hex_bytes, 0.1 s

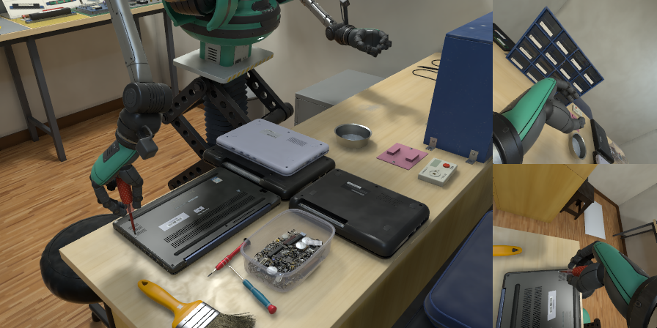R -233 487 672, 15 97 16, -96 19 -22, 10, tips 16 32 124, 24 58 125, 6 56 125, -10 43 56, -22 42 51. L 365 377 1313, -19 2 -98, -98 3 20, 42, tips 15 -18 124, 23 -75 126, 6 -75 125, -10 -40 66, -21 -39 60. Base. Camera 584, -1 51 86, 100 2 0

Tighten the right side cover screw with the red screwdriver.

8087FF8007C379D59FFE78008008008008008008008008008008008008008008008008008008008008008FE800800800800800800800800800800800800800800800800800800
